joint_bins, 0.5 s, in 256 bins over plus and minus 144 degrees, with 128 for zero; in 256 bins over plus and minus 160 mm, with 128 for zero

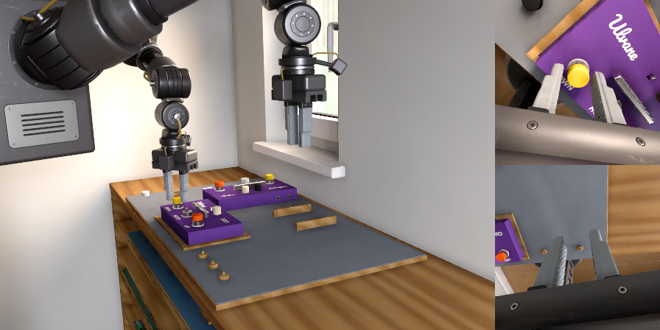R joints 128 51 -124 118 -77 19 -20, 450 -375 263, 0 0 -100, -13 -99 0, 28. L joints 95 3 -115 109 -65 -3 37, 420 45 77, 0 0 -100, 39 -92 0, 34. Torso joints 758. Base. Camera -218 -1070 420, 60 77 -21, 78 -62 -4

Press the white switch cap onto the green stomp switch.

128 128 128 128 128 128 128 65 131 140 127 134 128 128 121 94 128 128 128 128
